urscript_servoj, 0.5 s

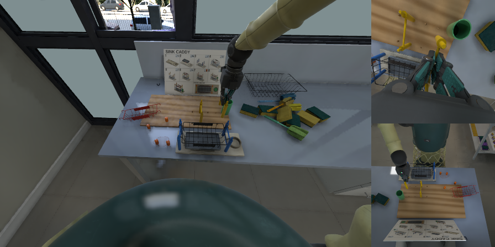R joints 154 8 21 115 -23 -45 26, 642 -97 180, 0 1 -100, 11 -99 -1, 5. Torso joints 480. Camera 127 13 574, 64 11 -76, 16 -99 0
servoj([2.6884, 0.1416, 0.3657, 2.0086, -0.3944, -0.7812, 0.4516])
rq_move(245)
set_torso([0.480])

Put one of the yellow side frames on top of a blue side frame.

servoj([2.9011, 0.2078, 0.3598, 2.2299, -0.3826, -0.7945, 0.4753])
rq_move(255)
